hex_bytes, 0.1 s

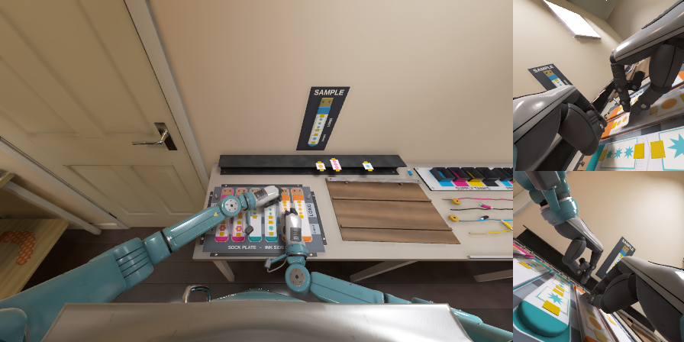R 114 595 290, 0 64 77, 11 -76 64, 0, tips 15 39 124, 17 50 125, 6 45 67. L 89 589 347, 51 81 29, -70 59 -40, 0, tips 21 -44 80, 18 -48 125, 6 -43 75. Base. Head 0 50. Camera 628, 0 77 64, 100 0 0

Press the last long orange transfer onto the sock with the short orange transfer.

800800800800800800FFC800800800800800800800800800800800800800800800FFF800800800800800800800800800800800800800800
